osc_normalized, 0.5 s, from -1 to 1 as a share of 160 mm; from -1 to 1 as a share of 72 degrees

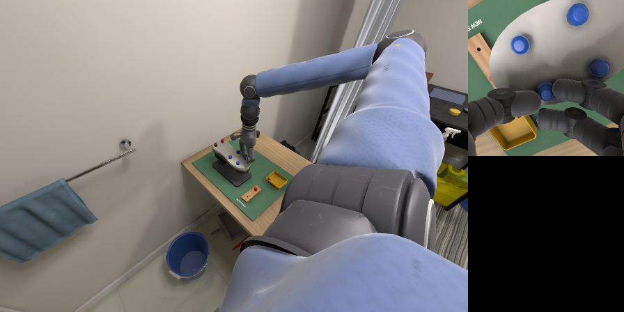R 505 -643 163, 0 0 -100, 79 -62 0, 3, tips 0 -17 160, 15 16 161, -15 2 156. Base. Head -50 44. Camera 106 -73 848, 46 -55 -70, -76 -65 0

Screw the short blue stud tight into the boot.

[0.000, 0.000, 0.000, 0.000, 0.000, 0.000, 0.76, 0.000, -0.029, -0.006, 0.000, 0.020, -0.007, 0.000, 0.089, 0.018, 0.000, 0.000, 0.000, 0.000, 0.000]
